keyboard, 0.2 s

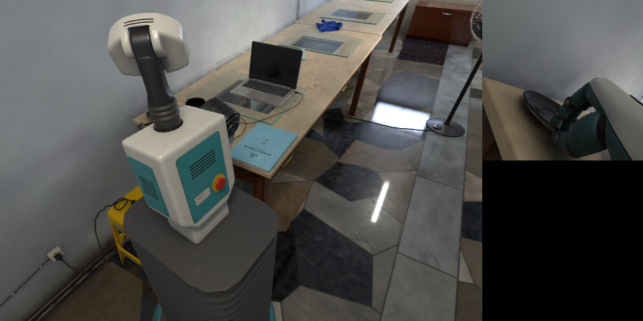R -424 765 1252, -20 76 62, -23 -65 72, 0, tips 12 34 124, 23 48 124, 6 48 121, -10 43 56, -22 42 51. Base. Camera 1579, -1 65 76, 100 2 0

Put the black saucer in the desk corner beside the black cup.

> f5 s1 thumb 1 1 -1 middle 0 1 1
